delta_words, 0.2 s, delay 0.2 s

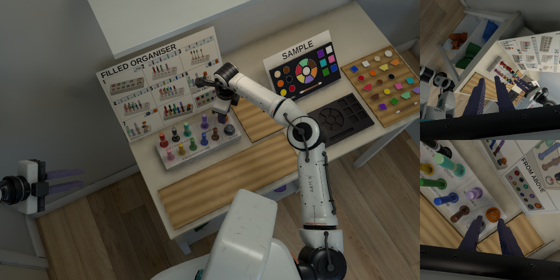R 42 1196 589, 0 100 0, 35 0 94, 37. L -384 1023 308, 52 76 39, 8 -50 86, 23. Base. Camera 1284, -1 92 38, 100 1 0

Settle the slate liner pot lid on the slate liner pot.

R right 16 up 2 near 32 ccw 17 L right 0 B500500500
